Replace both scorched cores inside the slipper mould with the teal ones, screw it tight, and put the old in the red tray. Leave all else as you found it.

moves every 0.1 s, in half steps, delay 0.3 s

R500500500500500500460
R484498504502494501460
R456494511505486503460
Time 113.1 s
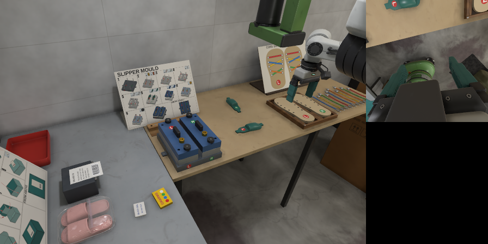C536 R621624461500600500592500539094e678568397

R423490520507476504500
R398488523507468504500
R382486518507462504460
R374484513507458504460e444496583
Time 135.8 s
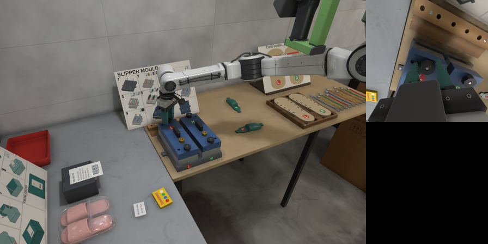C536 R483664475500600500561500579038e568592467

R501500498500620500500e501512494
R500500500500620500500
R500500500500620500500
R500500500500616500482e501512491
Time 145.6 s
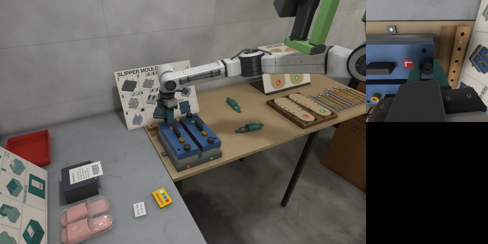C536 R483664475500600500434500575029e567589468

R501498498500378500500
R501498498500378500500
R501498498500380500500e500492504
R501498498500380500500
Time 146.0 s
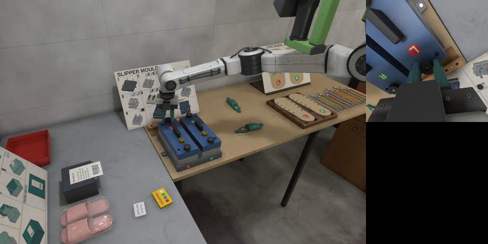C536 R483664475500600500400500495029e567587468

R501498498500384500510
R501498498500406500509e499494502
R501498498500432500500
R501498498500462500500
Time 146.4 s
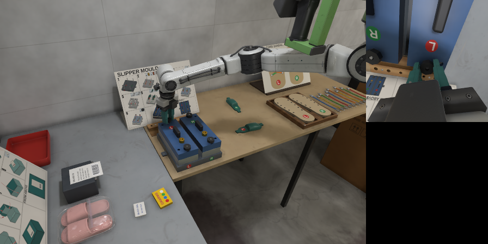C536 R483664475500600500442500419029e567586468

hold
hold
hold
hold
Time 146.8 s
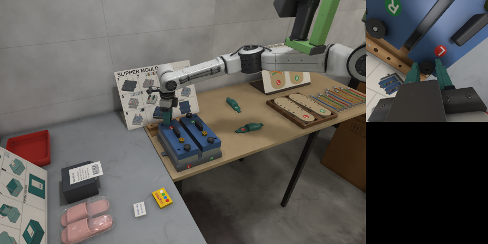C536 R483664475500600500481500402038e567585469

hold
R500500500500546500500
R500500500500592500500e499502497
R500500500500610500500
R500498500500612500500
R500500500500612500500e503506499
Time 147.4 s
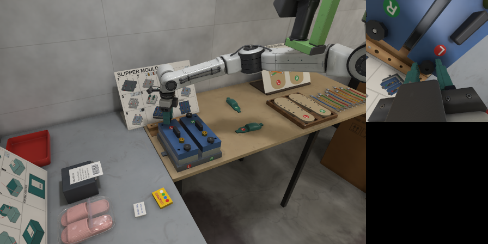C536 R483664475500600500468500405038e567585468

R500500500500610500500
R502498501500610500500e503504502
R503500499500612500500
R500500500500612500500e501502498
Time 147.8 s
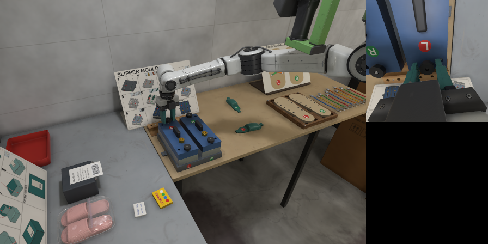C536 R483664475500600500408500460038e567587468

R500500500500610500500
R500496500500610500500
R501500498500612500500
R500500500500612500500e501506498
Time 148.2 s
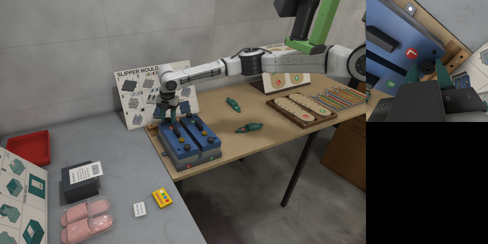C536 R483664475500600500408500540038e567588468

R500500500500612500500
R500498500500612500500
R501500498500610500500e499506497
R501500498500610500500
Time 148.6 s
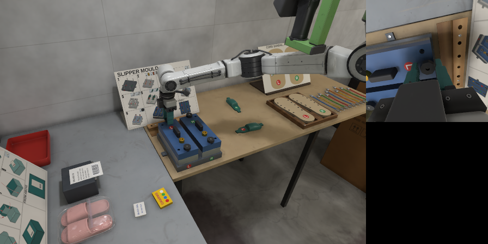C536 R483664475500600500468500595038e568590468

R500498500500610500500
R500500500500612500500e499508495
R500500500500612500500
R502498501500610500500
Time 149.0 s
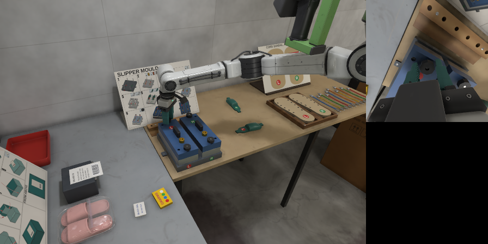C536 R483664475500600500548500588038e568591467

R501500498500606500482
R501500498500586500500e504508498
R500500500500562500500
R501498503500532500500
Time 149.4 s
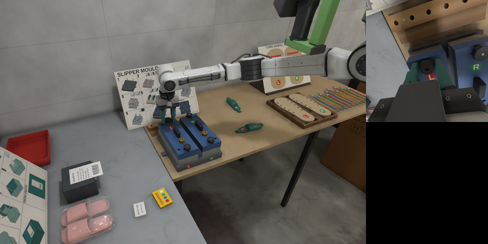C536 R483663475500600500597500524038e568594466

R500500500500510500500
hold
hold
hold
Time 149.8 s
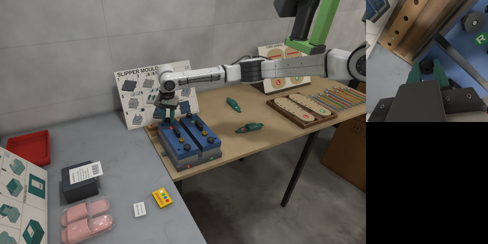C536 R483664475500600500597500477029e568595465

hold
R503498499500450500500
R503498499500400500500e501488510
R503498499500382500500
R501498498500380500500
R501498498500378500500e500486507
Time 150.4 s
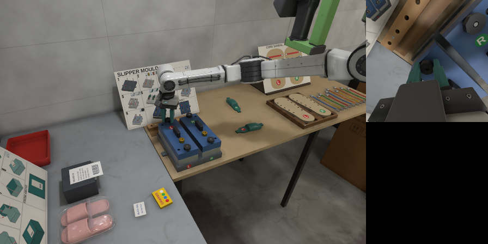C536 R483664475500600500599500490029e568595465

R501498498500378500500
R503496499500378500500
R501496498500380500500e501488505
R501496498500380500500
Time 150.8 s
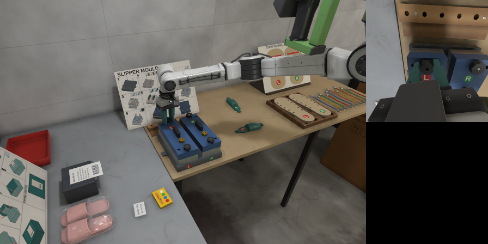C536 R483664475500600500571500570029e568592467

R501496498500378500500
R501496498500378500500e499484506
R501496498500378500500
R501496498500378500500
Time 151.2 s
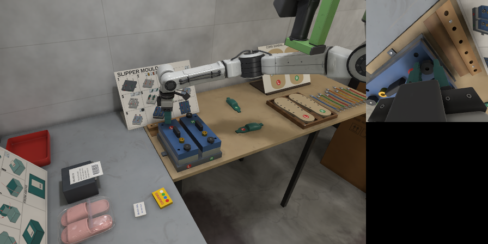C536 R483664475500600500491500600029e568590467

R501494498500378500500
R501494498500378500500e498488503
R501494498500378500500
R501494498500380500500
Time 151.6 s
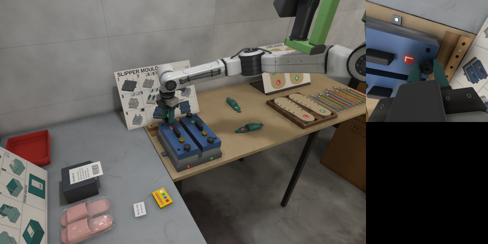C536 R483663475500600500416500555029e567588468

R501494498500384500500e500488504
R501496498500408500500
R501498498500438500500
R500498500500468500500
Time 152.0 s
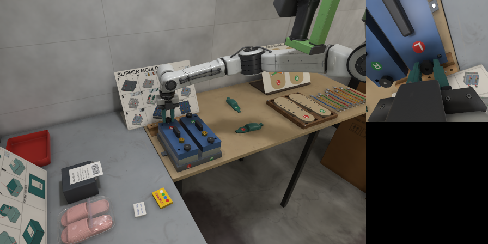C536 R483663475500600500405500469029e567587468

hold
R500498500500498500500
hold
hold
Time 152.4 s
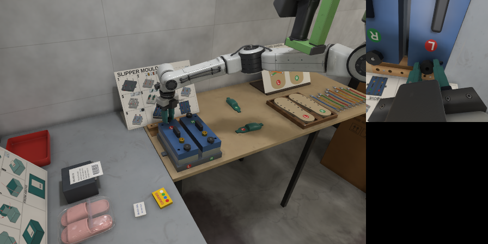C536 R483663475500600500432500427029e567585469

hold
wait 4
R502476501500504500500
R505454503500512500500
R520458517500530500500
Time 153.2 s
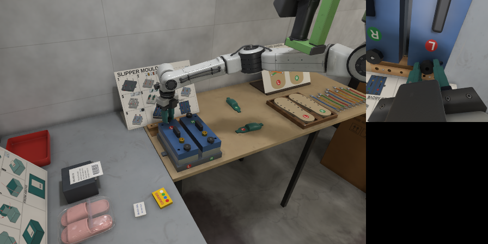C536 R483663475500600500432500426029e567585469

R541476533498548499500e541488548
R567488556498572499500e565494567
R585494572500592500500e588502575
R598500581500602500500e599512573
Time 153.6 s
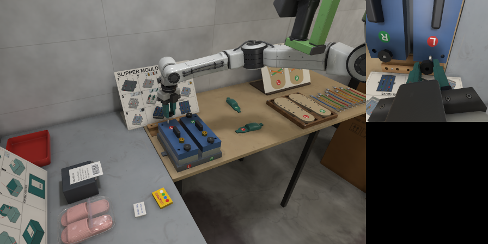C536 R486656478500600501421500438029e570583473

R602502584498604499500e600512562
R602508584498606499500e598516551
R600518582498606499500e595522540
R593538578500606500500e584534527
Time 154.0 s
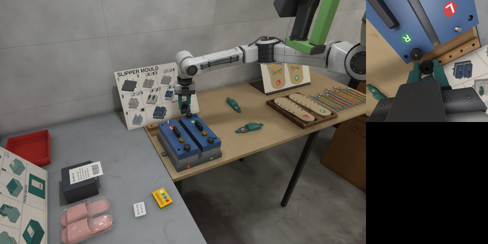C536 R505655493499600500400499502029e588583488

R584558573501606498500e570546511
R567586556501606498500e550560495
R548602540500600500500e529566482
R527596521500584500500e509560477
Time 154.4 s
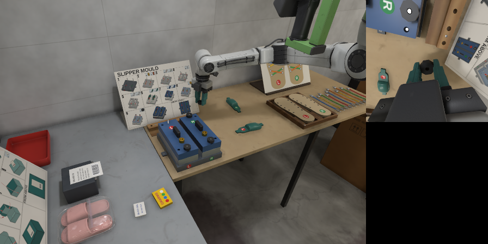C536 R526661510500600500431500572029e608588497

R513578510500564500500e495548476
R503554502502534501500e491532483
R500536500502512501500
R498520499
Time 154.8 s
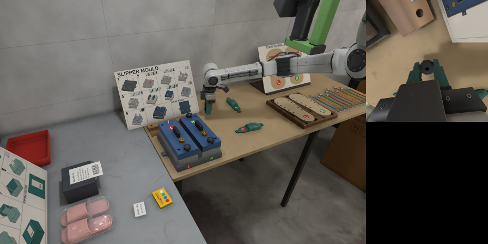C536 R535681518500600499492501600029e615601494

R498508499500498500511
hold
R501500498500500500500
hold
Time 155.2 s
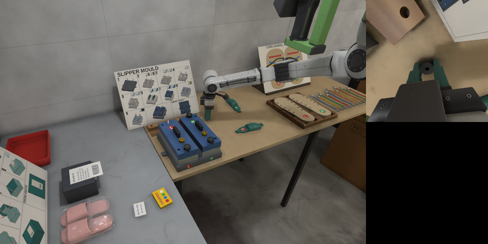C536 R535688518500600500503500600029e614606491

hold
hold
hold
hold
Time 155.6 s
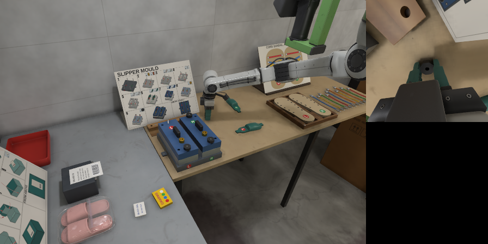C536 R535688518500600500502500600029e614606491

hold
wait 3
R500476500500510500500
R500450500500526500500
R498426496500558500500
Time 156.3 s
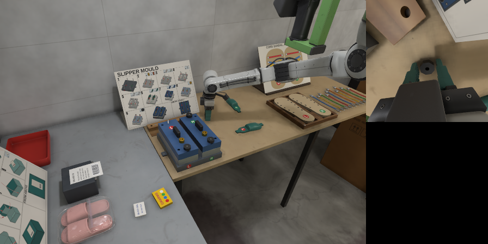C536 R535688518500600500502500600040e614606491

R492412490500588500500e509480512
R483406481500604500500e501480510
R474410469498610499500e485488502
R461428451498610499500e468500491
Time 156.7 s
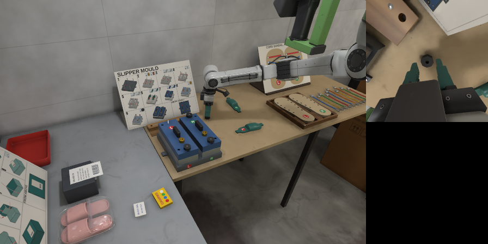C536 R535679518500600500524500597040e616604492

R450444440498610499500e455506482
R441470428500610500500e445518472
R436488423500610500500e437522465
R435500422500610500500e437524458
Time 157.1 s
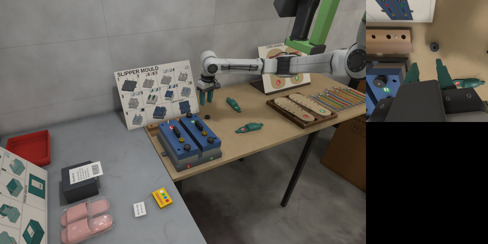C536 R529660511500600500586500551040e613602493

R439508427500606500500e439524454
R455518443500582500500
R472526465500554500500
R488534486500528500500
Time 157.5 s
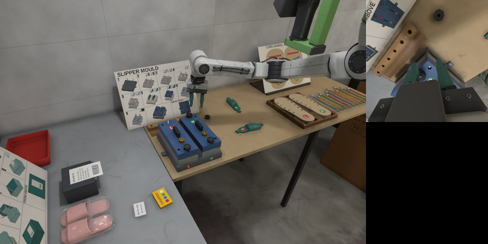C536 R516656496500600500596500471040e601606486

R496534495500510500480
R500522500
hold
R500500500
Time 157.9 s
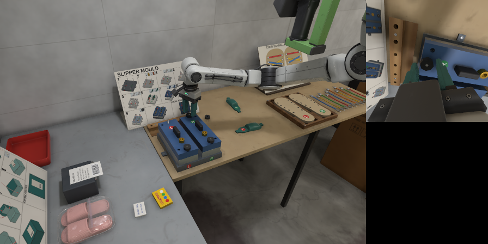C536 R509662487501600500574499433040e593610479

hold
hold
hold
hold
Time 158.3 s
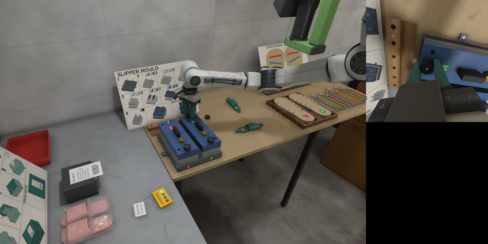C536 R508664487500600500573500432029e593611478

R501500498500452500500e505486512
R501498498500404500500
R500498500500386500500
R500498500500386500500e505472519
R500498500500386500500
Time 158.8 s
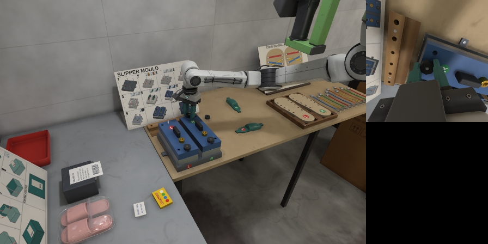C536 R508664487500600500587500451029e594610479

R500498500500386500500e503470518
R501498498500386500500
R501498498500386500500
R501498498500386500500e499474513
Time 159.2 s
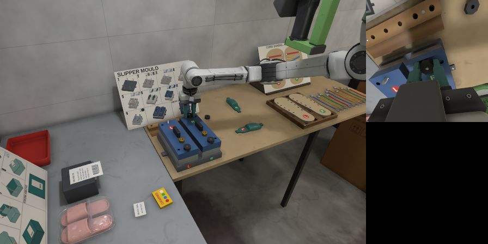C536 R508664487500600500594500534029e594605483

R500498500500386500500
R500498500500386500500e497472512
R500498500500386500500
R500498500500386500500
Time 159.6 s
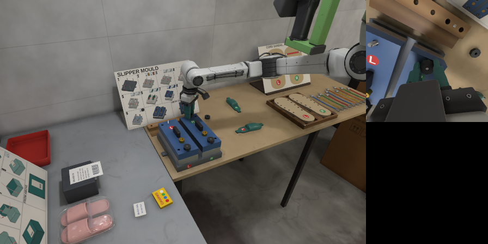C536 R508664487500600500537500593029e594599486

R500498500500386500500e496476507
R500498500500386500500
R500498500500386500500
R500498500500386500500e494478506
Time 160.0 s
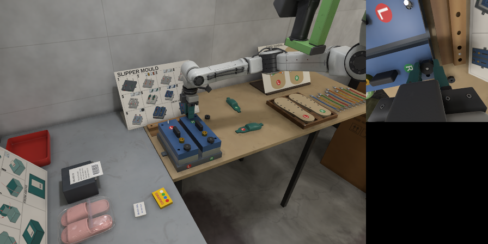C536 R508664487500600500455500589029e594594488

R501498498500386500500
R501498498501386498500
R501498498501386498500e492480502
R500498500500386500500
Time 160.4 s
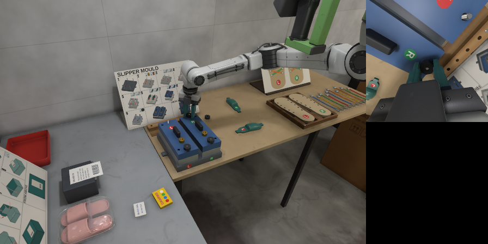C536 R508664487500600500403500525029e593590489

R500498500500386500500
R500498500500386500500e495482501
R500498500500390500510
R500498500500412500509
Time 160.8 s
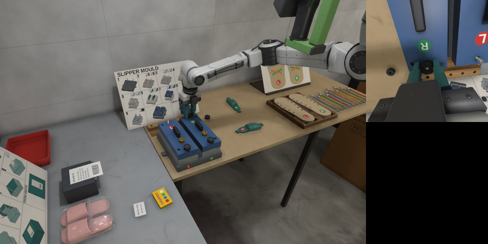C536 R508664487500600500417500444029e592586490

R500498500502438501500
R500498500502468501500
R500498500500490500500
hold
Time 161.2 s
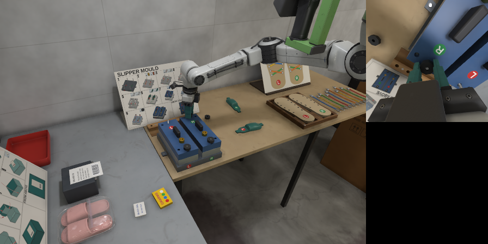C536 R508664487500600500475500403029e592583490

hold
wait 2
R501500498500548500500e502500501
R501500498500598500500
R500500500500618500500e503510499
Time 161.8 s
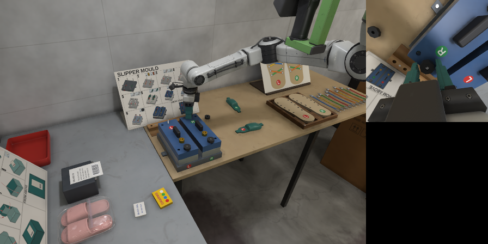C536 R508664487500600500484500401038e592583490

R500500500500618500500
R500498500500620500500
R500500500500620500500e502514497
R500500500500618500500
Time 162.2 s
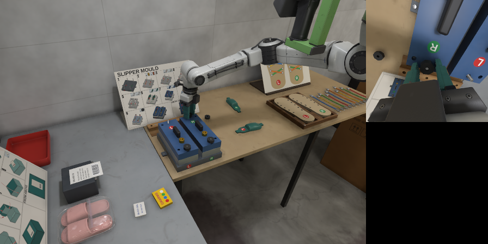C536 R508664487500600500433500426038e592585490

R501500498500618500500
R503500499500620500500e502518497
R502498501500620500500
R500500500500620500500
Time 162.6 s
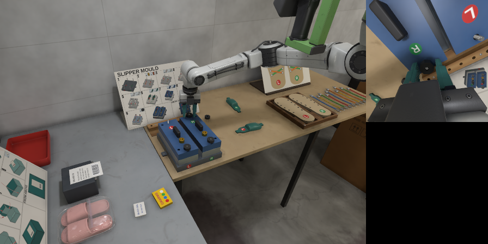C536 R508664487500600500400500505038e593588490

R500500500500618500500e501520494
R500500500500618500500
R500498500500620500500e502522492
R501500498498620499500
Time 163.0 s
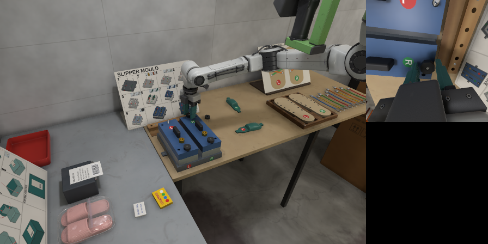C536 R509664487500600500442500581038e594593489

R500500500500618500500e501520491
R500500500500618500500
R500498500500620500500
R501500498500620500500e501526487
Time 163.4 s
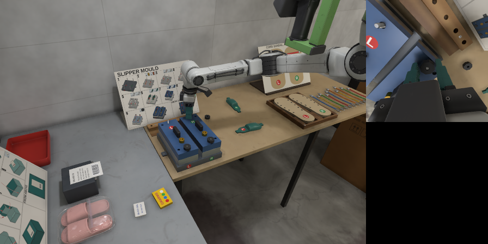C536 R509664487500600500515500599038e594598487

R500500500500618500500
R500500500500618500500
R501500498500618500500e499528483
R500500500500618500500
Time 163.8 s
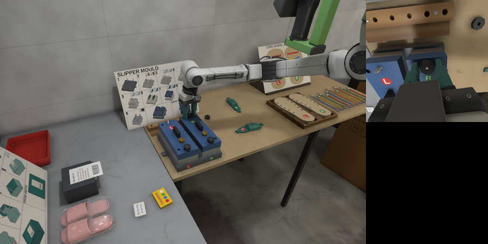C536 R509664487500600500591500541038e594603484

R500498500500614500482e497524482
R501500498500592500500
R500500500502562501500
R500500500501532498500
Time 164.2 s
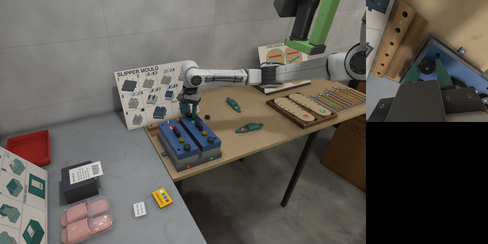C536 R509664487500600500594500466038e594609480

hold
R500498500500502500500
hold
hold
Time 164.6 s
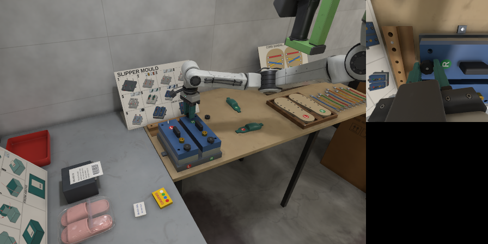C536 R508664487500600500557500418029e593612477

hold
R501498498500450500500e504484514
R500498500500400500500
R500498500500382500500e506472522
R500498500500382500500
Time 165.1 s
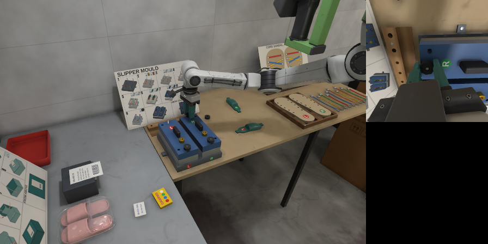C536 R508664487500600500556500417029e593613477

R501498498500380500500e504470521
R501498498500380500500
R500498500500382500500e501470517
R500498500500382500500
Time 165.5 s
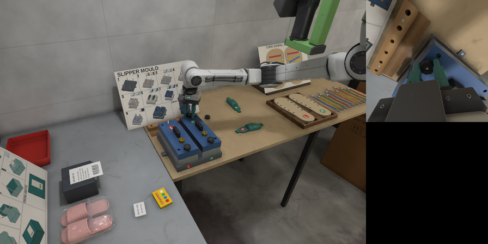C536 R508664487500600500599500483029e594607481

R500498500500380500500e501472514
R501498498500380500500
R500498500500380500500e500472512
R500498500500380500500
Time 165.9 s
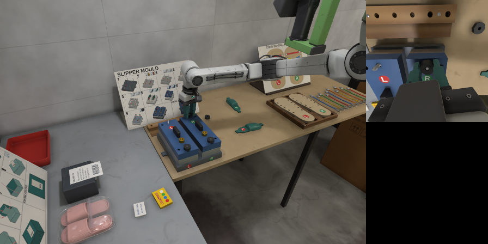C536 R508664487500600500576500566029e594601485

R500498500500382500500
R500498500500382500500e499474509
R500498500500380500500
R500498500500380500500
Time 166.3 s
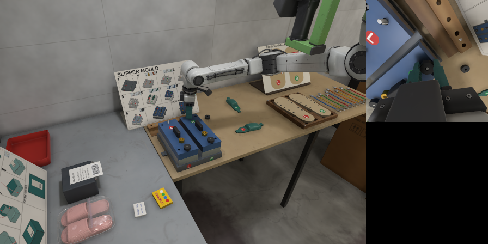C536 R508664487500600500496500600029e594595488

R500498500500382500500e497478505
R500498500500382500500
R500498500500380500500
R500498500500380500500e500480504
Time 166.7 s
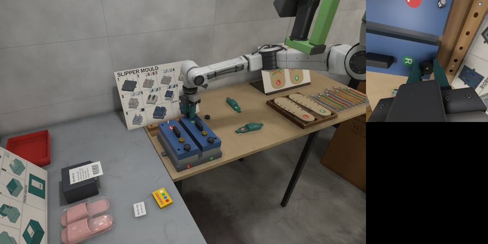C536 R508664487500600500420500560029e593591489

R500498500500380500500
R500498500500382500500e493478503
R500498500500382500500
R500498500500386500510
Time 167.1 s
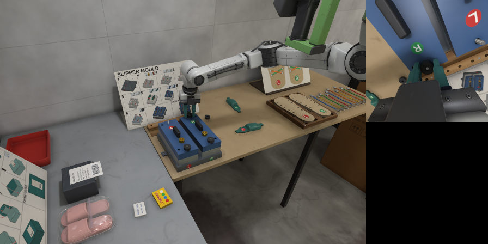C536 R508664487500600500403500476029e592587490

R500498500500408500509
R500498500500436500500e497490501
R500498500500468500500
R501500498500490500500
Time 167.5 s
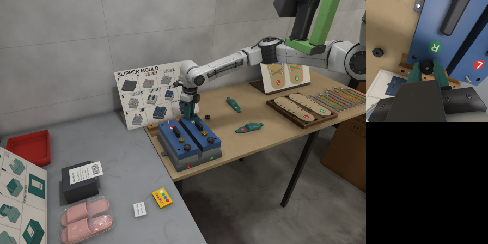C536 R509664487500600500456500410029e592583490

hold
hold
hold
R500498500
